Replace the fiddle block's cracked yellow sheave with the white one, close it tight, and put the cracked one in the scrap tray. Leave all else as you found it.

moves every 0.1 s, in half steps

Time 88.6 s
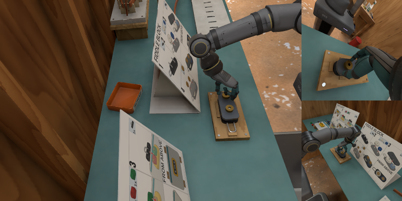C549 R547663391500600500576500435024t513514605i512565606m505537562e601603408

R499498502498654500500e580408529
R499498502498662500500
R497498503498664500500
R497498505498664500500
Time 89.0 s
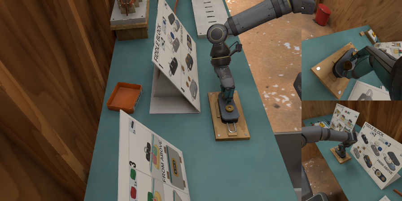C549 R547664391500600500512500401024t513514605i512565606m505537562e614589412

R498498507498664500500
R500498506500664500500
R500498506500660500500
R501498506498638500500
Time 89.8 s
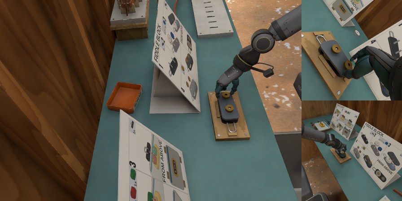C549 R547664392501600500402501480024t513514605i512565606m505537562e638575401

R498496499499572502500
R498496499500572502500
R498498500500572502500
R499498502500582502500
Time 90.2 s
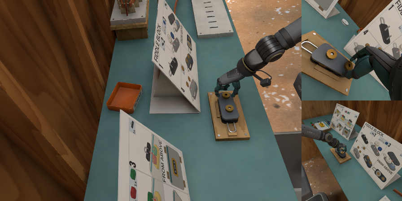C549 R547664391501600499401501514024t513514605i512565606m505537562e639575396

R497498505500606502500
R497496505502632501500e465526420
R497496503502652501500
R500496502502660501500
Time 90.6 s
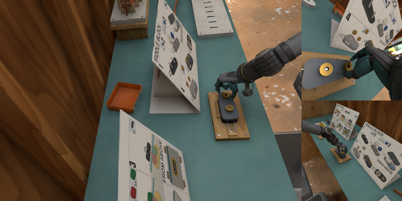C549 R547663392500600499435501576024t513514605i512565606m505537562e635578386

R502498500502662501500
R503500497502662500500
R503502495500662498500
R504504493498664499500
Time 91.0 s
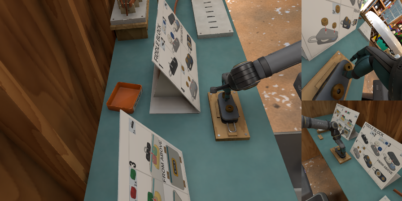C549 R547662392498600500517500599024t513514605i512565606m505537562e622589373

R503506495497664497500
R503506495497648497500
R501504498497604495500
hold
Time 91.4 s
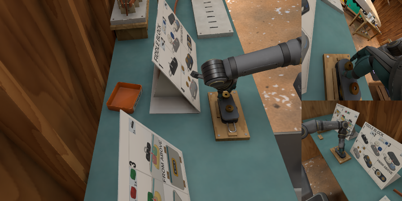C549 R547663392499600501576500565024t513514605i512565606m505537562e607604374

hold
hold
hold
R500500500498504500500
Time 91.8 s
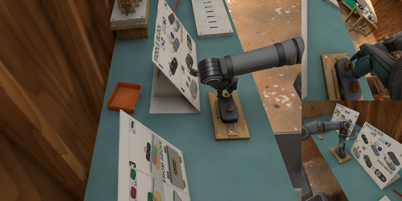C549 R547663391500600500582500558024t513514605i512565606m505537562e605606376

R500500500500508500500t500503500i500497500
R500500500500508500500t500505500i500494500
Rt500505500
Rt500505500i500494500
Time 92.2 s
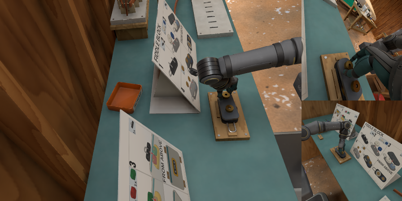C549 R547663391500600500584500554018t513518605i513560606m505537562e604606376

Rt500504500i500494500
Rt500504500i500494500
Rt500505500i500499500
Rt500505500
Rt500502499i501493498
